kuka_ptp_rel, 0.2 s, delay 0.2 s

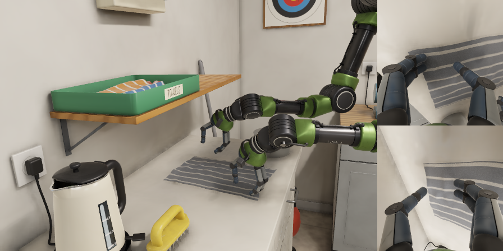R joints -37 14 83 -51 -47 -123, 625 59 80, 47 -1 -89, -89 2 -47, 52, tips 0 -34 146, 12 34 146, -12 35 147. L joints 19 -22 117 37 -53 133, 423 260 31, 23 -7 -97, 93 -29 24, 52, tips 0 35 146, 12 -34 147, -12 -34 146. Torso joints 760. Base. Camera 162 1137 482, 44 -86 -26, -89 -45 -5

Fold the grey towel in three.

R: PTP_REL {A1 -1.97, A2 -2.40, A3 3.87, A4 2.77, A5 -4.89, A6 -1.51}
R: GRIP(36.4)
R: SET_thumb({thumb_x 0.0, thumb_y 3.5, thumb_z -0.1})
R: SET_index({index_x 0.0, index_y -2.3, index_z 0.0})
R: SET_middle({middle_x 0.0, middle_y -3.2, middle_z -0.1})
L: PTP_REL {A1 -0.70, A2 0.33, A3 0.55, A4 -2.53, A5 -1.14, A6 2.73}
L: GRIP(36.4)
L: SET_thumb({thumb_x 0.0, thumb_y -1.7, thumb_z 0.5})
L: SET_index({index_x 0.0, index_y 2.0, index_z 0.1})
L: SET_middle({middle_x 0.0, middle_y 2.0, middle_z 0.1})
